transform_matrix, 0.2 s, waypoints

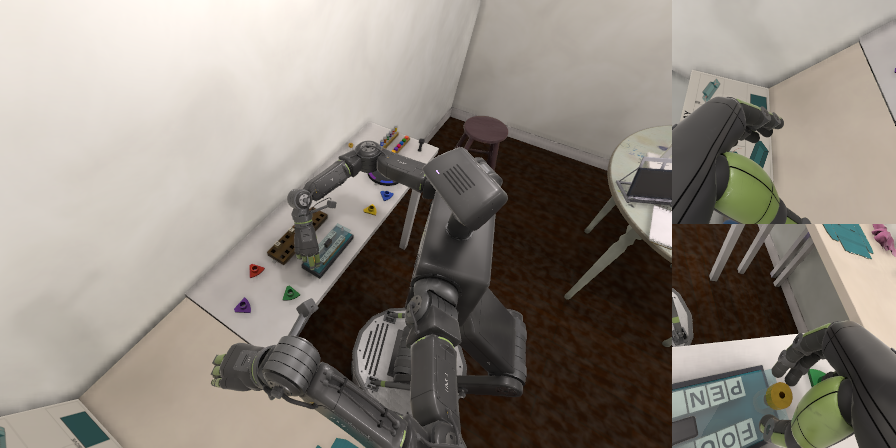R 434 16 68, 0 -1 -100, -51 86 -1, 35, tips 15 22 124, 24 72 125, 6 72 125, -10 39 63, -21 39 57. L 349 491 380, 0 0 -100, -100 0 0, 96, tips 15 12 123, 21 -106 124, 4 -106 125, -13 -107 122, -28 -104 102. Base. Camera 131 643 1087, 21 -60 -77, -94 -33 0
right matrix: -0.858 -0.514 -0.001 0.434 -0.514 0.858 -0.008 0.016 0.005 -0.006 -1.000 0.068; gripper: 0.035; thumb: 0.015 0.022 0.124; index: 0.024 0.072 0.125; middle: 0.006 0.072 0.125; ring: -0.010 0.039 0.063; little: -0.021 0.039 0.057
left matrix: 0.000 -1.000 -0.001 0.349 -1.000 0.000 -0.001 0.491 0.001 0.001 -1.000 0.380; gripper: 0.096; thumb: 0.015 0.012 0.123; index: 0.021 -0.106 0.124; middle: 0.004 -0.106 0.125; ring: -0.013 -0.107 0.122; little: -0.028 -0.104 0.102
base: 0.000 0.000 0.000

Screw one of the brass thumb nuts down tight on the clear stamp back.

right matrix: -0.525 -0.851 0.003 0.433 -0.851 0.525 -0.009 0.018 0.006 -0.007 -1.000 0.068; gripper: 0.036; thumb: 0.014 0.021 0.124; middle: 0.006 0.073 0.125; ring: -0.010 0.039 0.065; little: -0.021 0.039 0.059
left matrix: 0.000 -1.000 0.000 0.350 -1.000 0.000 -0.001 0.491 0.001 0.000 -1.000 0.380
